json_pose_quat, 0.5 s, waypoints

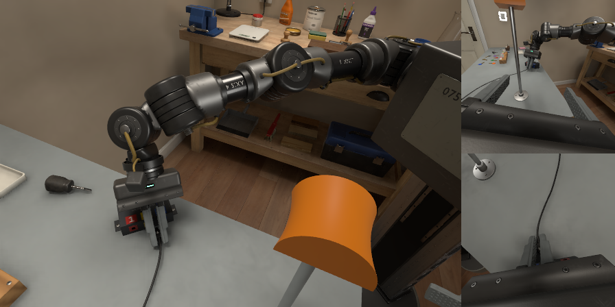R 743 -74 21, -1 54 -84, 100 3 1, 9. L 500 226 169, 48 -85 -19, -87 -45 -18, 110. Camera 752 211 471, -33 -68 -65, -93 37 8
{"right": {"position": [0.743, -0.074, 0.021], "rotation": [0.196, -0.668, -0.689, -0.198], "gripper": 0.009}, "left": {"position": [0.500, 0.226, 0.169], "rotation": [0.267, 0.626, -0.449, 0.579], "gripper": 0.110}}

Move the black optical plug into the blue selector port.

{"right": {"position": [0.728, -0.082, 0.023], "rotation": [0.201, -0.671, -0.688, -0.190], "gripper": 0.000}, "left": {"position": [0.500, 0.225, 0.170]}}
